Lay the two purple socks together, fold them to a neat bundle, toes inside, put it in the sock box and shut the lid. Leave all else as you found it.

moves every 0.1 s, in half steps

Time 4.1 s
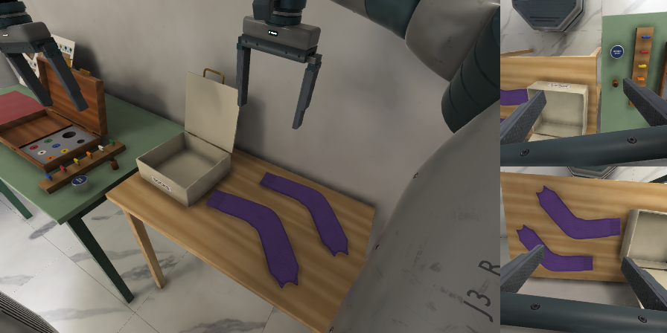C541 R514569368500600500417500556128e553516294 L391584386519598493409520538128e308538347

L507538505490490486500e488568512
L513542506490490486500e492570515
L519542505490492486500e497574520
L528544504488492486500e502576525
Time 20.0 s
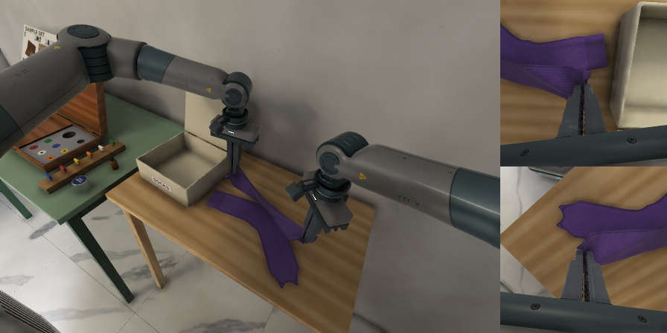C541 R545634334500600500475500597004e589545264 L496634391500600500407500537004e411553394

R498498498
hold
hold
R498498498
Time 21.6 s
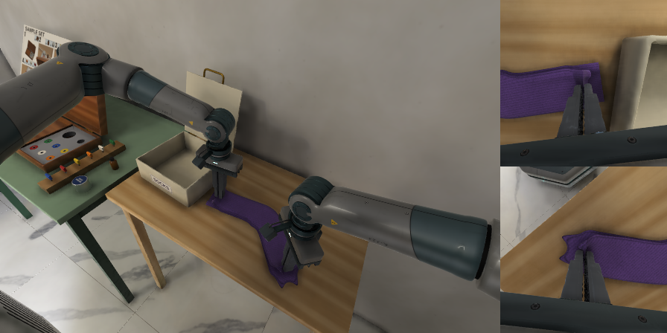C541 R535655325500600500475500597004e589556267 L485655383500600500407500537004e405563396

R500502484 L486500502500500500500
R502496486500500500521 L488496502500500500519
R502490488 L490490503
R501478492500500500510 L494480501
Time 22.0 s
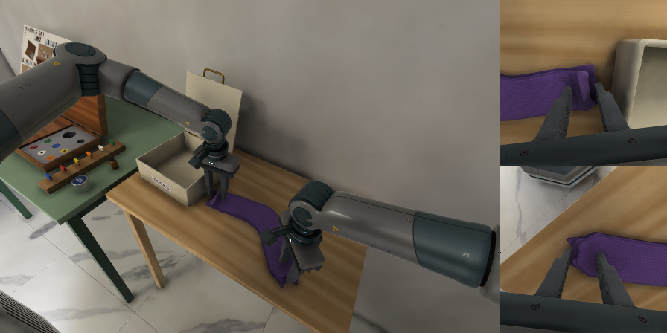C541 R535655323500600500475500597042e590556266 L483655383500600500407500537038e402563396

R497450504e501468494 L498444500
R496428516e491454505 L500406498
R493436517 L503378496
L496370497498502498504
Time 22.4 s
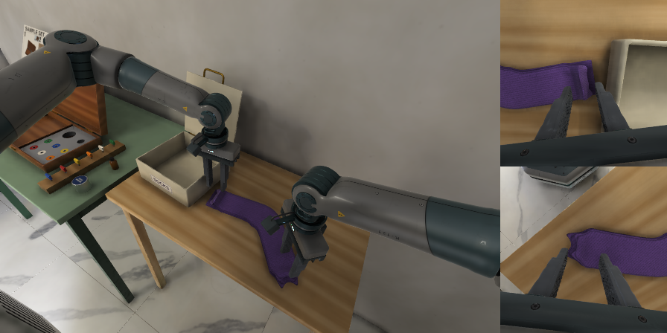C541 R535645324500600500475500597052e589550265 L483642383500600501407500537038e401555396

L477376507496504489500
L453388517493508479504
L427410526490510470500e350492490
L410428531487512464504e325514480
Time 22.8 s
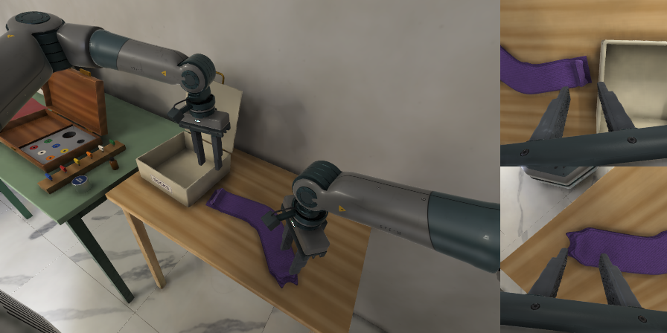C541 R535644325500600500475500597052e589549266 L477622386511599497409511540046e385549394

L406442533487512462500e326528470
L414452532487512464500e346532463
L444468520491508476500
L473484508
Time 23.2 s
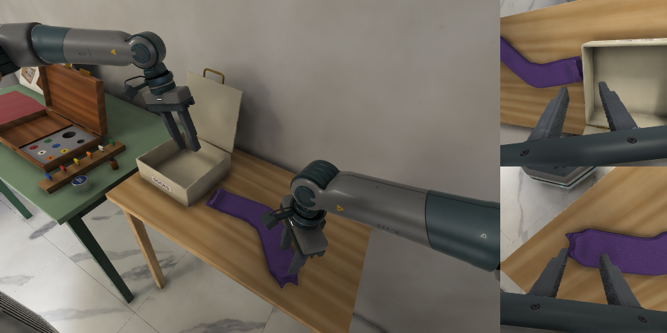C541 R534644325500600500475500597052e589549266 L462613391531594488417533545050e357553389

hold
L500498498500500500500
L500498498
hold
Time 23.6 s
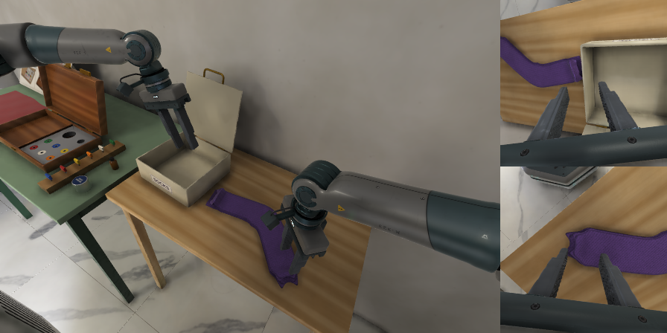C541 R535644325500600500475500597052e589549266 L461613392532594487417534545050e355554388

hold
R500498498 L501498496
L503498496
hold
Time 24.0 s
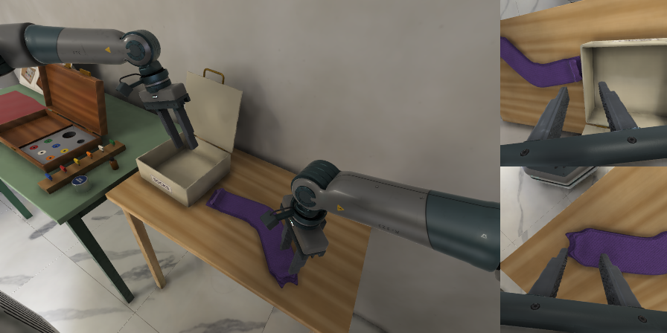C541 R535644325500600500475500597052e589549266 L461613392532594487417534545050e355553388

hold
hold
R500526498504500503500
R500554498508500503500
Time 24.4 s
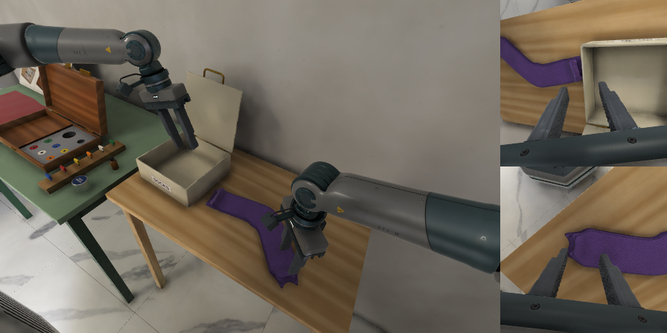C541 R535646325500600501475499597052e589550265 L461613392532594487417534545050e356553388

R503574496510500503500 L501498496
R503572496508500501500
R501558496506500501500
R498542498e501526504
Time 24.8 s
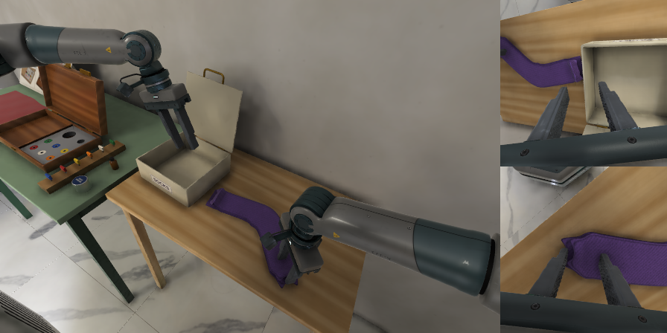C541 R535658325499600505475495597052e591559265 L462613391532594487417534545050e356553388

R497522506
R496510512500500500490
R495506518500500500490
R495504519500500500490
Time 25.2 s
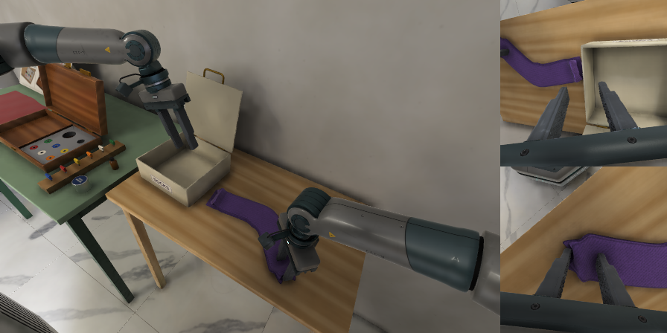C541 R534660327499600505475495597037e590560267 L461613391532594487417534545050e356553389

R495504521502500500490
R493504519502500500490
R496504514502500500490
R497504506500500500490
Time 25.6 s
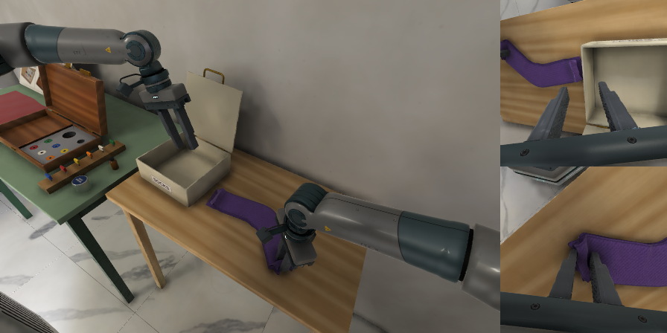C541 R533660330499600506475494597013e589560269 L461613391532594487417534545050e356553389

R500504502500500500490
R500504498500500500494
R500504498500500502494
hold
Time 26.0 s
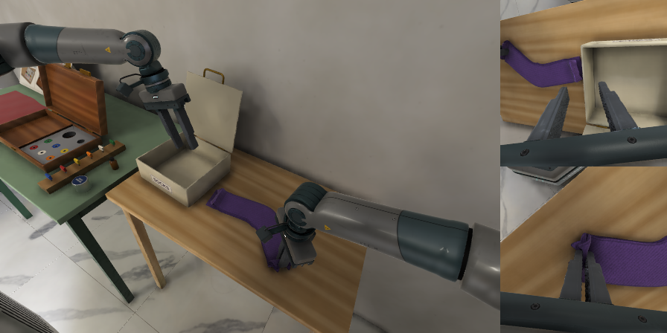C541 R533660330498600506475494597006e589560269 L461613391532594487417534545050e356553389

hold
hold
R501504496500500500490
hold
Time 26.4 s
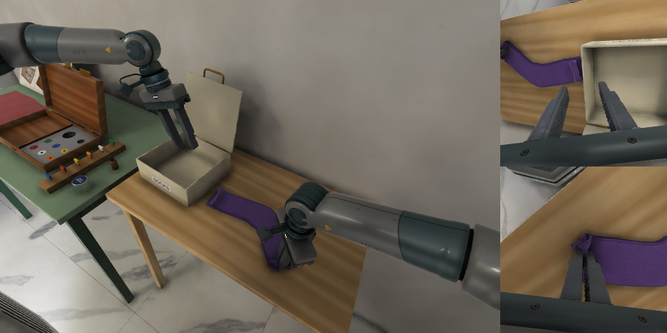C541 R533660330498600506475494597005e589560269 L461613391532594487417534545050e356553389

hold
hold
R496476514493494495500
R491446533485486492500
R481420558479478489500
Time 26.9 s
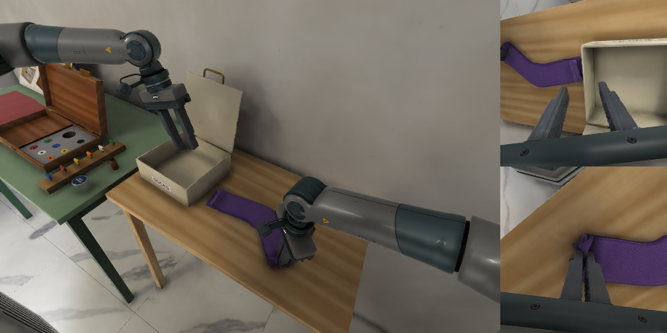C541 R533656333500600503472497596005e587558273 L462613391532594487417534545050e356553389

R476414569476474486500
R468430578474472486500
R464452582472472484500e393474622
R460478581472470484500e383494622
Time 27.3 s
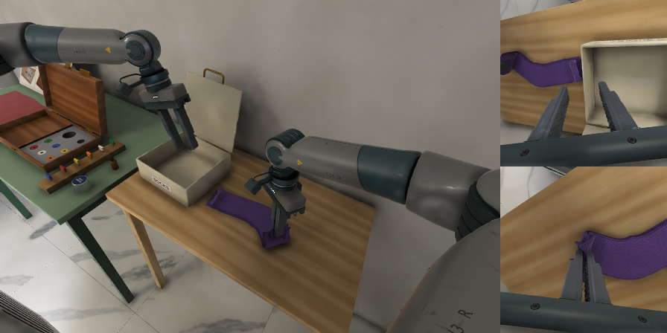C541 R528644346508599488458515589005e573550291 L461613391532594487417534545050e356553389

R456498576472470484500
R456522568474472484500
R457540558476472486500
R459552548478474487500
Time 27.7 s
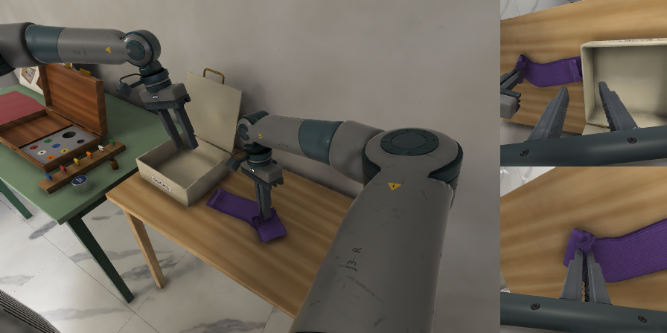C541 R521647359520594473446534577005e552554310 L461613392532594487417534545050e356553389

R464554539482476487500
R476538525489484490500
R488518512495492495511
R495504505
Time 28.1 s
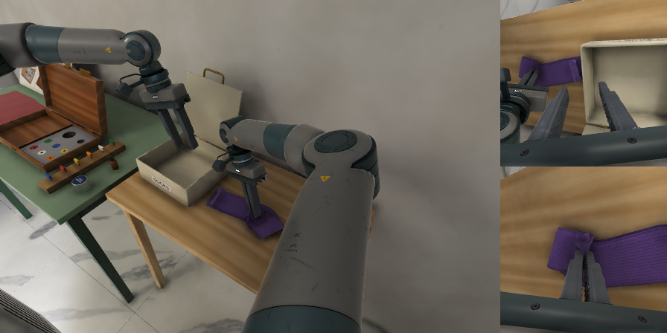C541 R516654365529590467440544567011e538562319 L461613392532594487417534545050e356553389

R495498505502500500526
R491490509504500503500
R486482514507500505507
R481464517514500512500
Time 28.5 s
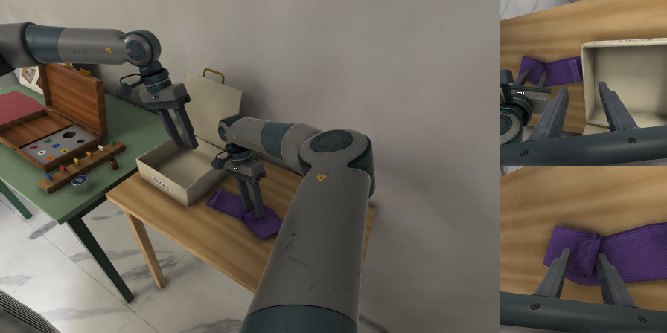C541 R514653367528591469440542568044e537562319 L461613391532594487417534545050e356553389

R482448515523500520500
R504438488527502524500
R529440454527502524500 L505500495502500502500
R551446425523504520500e632448402 L526512488504498511500
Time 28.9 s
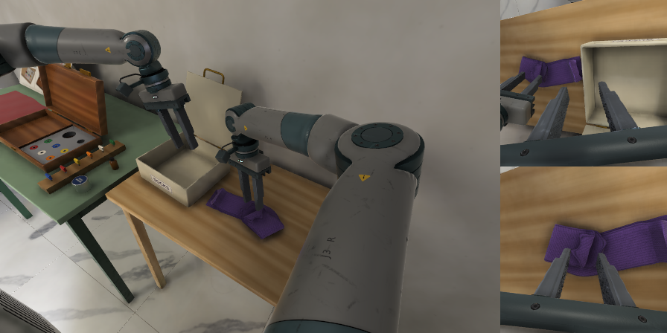C541 R514644366517597482436524573044e550554311 L461613391532594487417534545050e356553389

R562452410520504517503e627454391 L552526477507494519497
R565454402518504515500 L573538470510490528500
R567456401518504515500 L584546466511488532500
R569456401518506515500 L586550464511488534500
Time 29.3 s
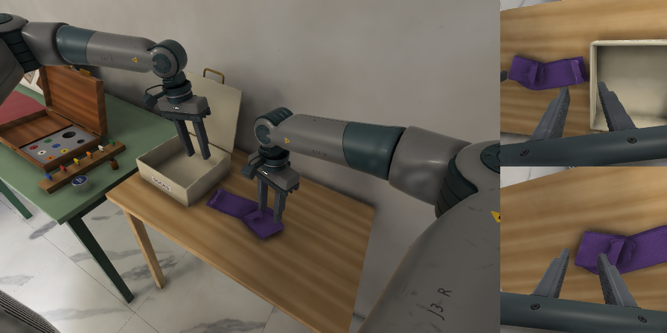C541 R525636351507600495436509576047e572546291 L472619387518598493411520542047e375550393

R567458401516506514500 L582558466511490532500
R567458401516504514500 L563574473510492526500e639508506
R565458402516504514500 L541590482508494517500e601524503
R565458402516504514500 L518598490505496509500
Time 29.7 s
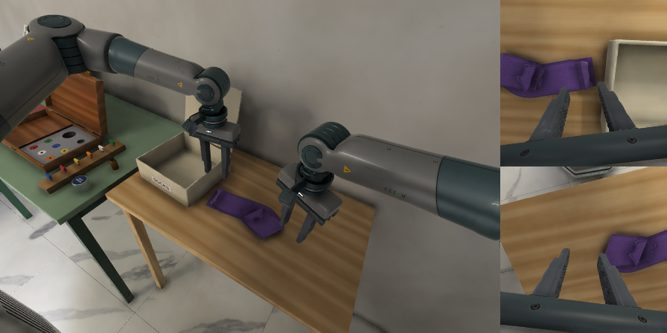C541 R537629334499600506438495578047e588544264 L484632383502600499407502538047e400550395

R565458402516504514503e557508331 L503590496
R565458404516504514500e546514325 L496562499
R565456404516504514500e535520319
R565456404516504514500e520528323 L496508499
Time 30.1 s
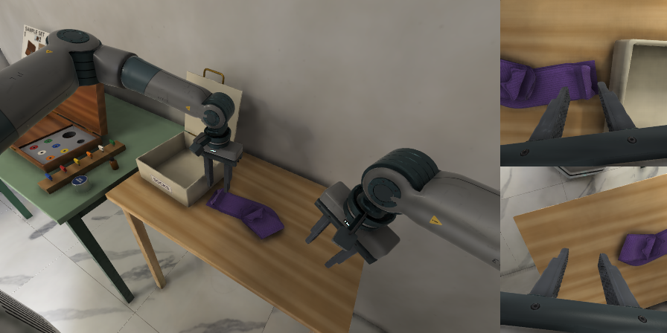C541 R548621317490598517441481578050e597546233 L485644382500600500407500537047e403556396

R567456405516504513500e508532321 L498500498500500500500
R562460406516504513500
R557464415515504510500
R537476443509502507500
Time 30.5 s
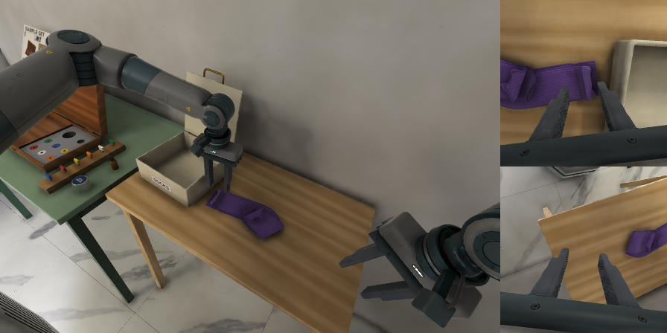C541 R560614301483595527445468577050e597553202 L485644382500600500407500537047e403556396

R516486472
hold
R498498502500500500500
hold
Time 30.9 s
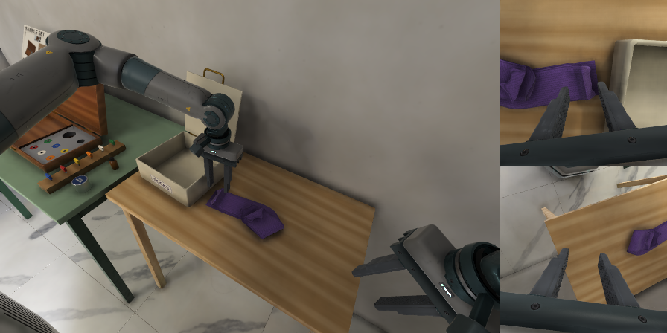C541 R562613298481594529446466577050e596554196 L485644382500600500407500537047e403557396

hold
L498524498499500496500
L498554500497500493500
L496574501497500492500
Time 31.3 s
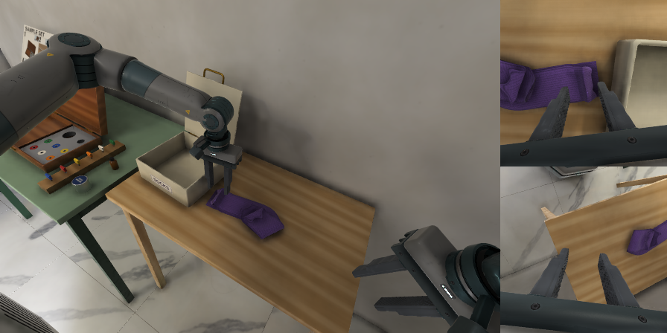C541 R562613297481594529446465576050e596555196 L485648382501600499407502537047e402559396

L496572501497500492500
L498558500
L498542498
L505522497
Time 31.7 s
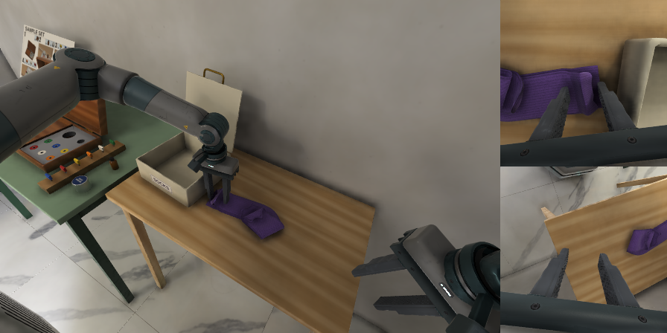C541 R562613298481594529446465577050e596554196 L485659382505600498407505537047e401567396

L509510493500500500487
L513506492
L515506492500500500482
L515506492
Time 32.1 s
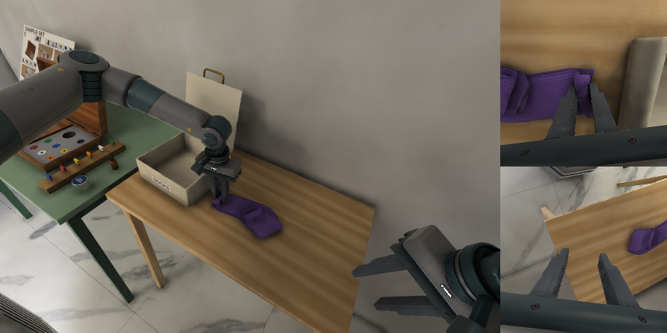C541 R562613297481594529446465577050e596554196 L487660381505600498407505537019e404567396

L515504492500500498491
L511504494500500498491
L505504497500500500495
L500506498500500500495
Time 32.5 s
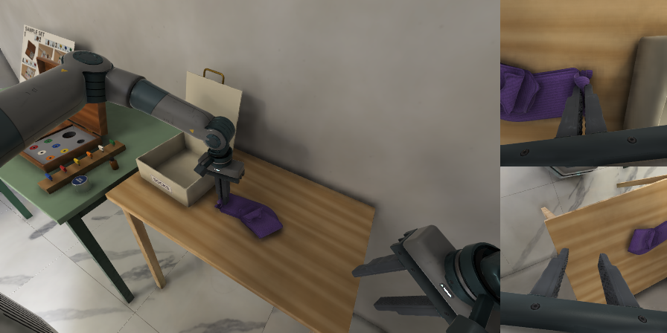C541 R562613297481594529446465577050e596554196 L489660381505600499407505537005e405567396

hold
hold
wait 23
L513478492501506504500
L531452484505510507500e554462492
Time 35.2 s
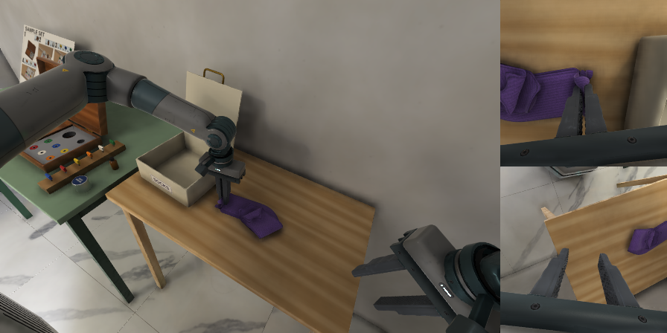C541 R562613298481594529446465577050e596555196 L490658380504600499408504538005e406567396

L550426477508516511500
L561416471510520514500
L573426460512524518500
L579444455512528518500
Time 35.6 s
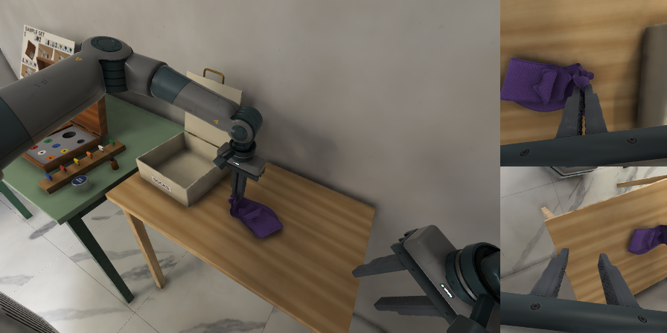C541 R562613297481594529446465577050e596555196 L502645375495600505413494549005e422558392

L583472447512530518500
R498498500 L581494447510530516500
L571516446508528513500
L560532448507526509500
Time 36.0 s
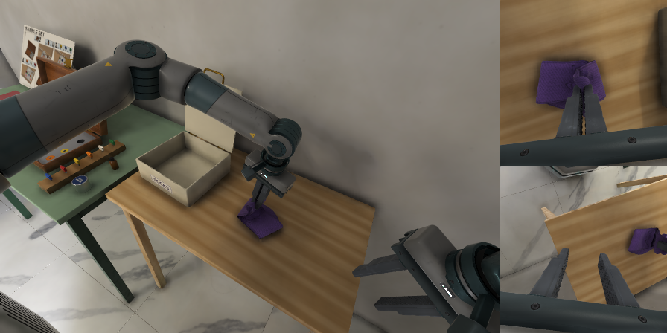C541 R562613297481594529446465577050e596555196 L516645366487598512424482563005e444556384

L549544453503524507500
L539548457501520504500
L524534471500514500500
L510516485498508498533
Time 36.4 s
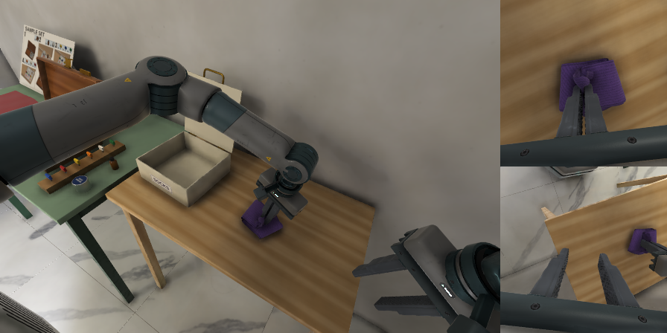C541 R562613297481594529446465577050e596555196 L522652359486598514432480571005e455561377

L503498496493502491500
L498490500484500484540
L498486500479500479540
L496488499477500478531e440512536
